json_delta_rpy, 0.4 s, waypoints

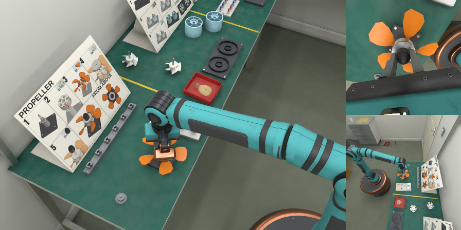R 700 0 899, 0 0 -100, -81 -58 0, 31. Camera 395 512 1920, 27 -52 -81, -87 -49 2

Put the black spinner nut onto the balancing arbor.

{"arm": {"position": {"x": 0.5, "y": -1.1, "z": -1.3}, "rotation": {"roll": 0.0, "pitch": 0.0, "yaw": -36.3}, "grip": 0.00}}
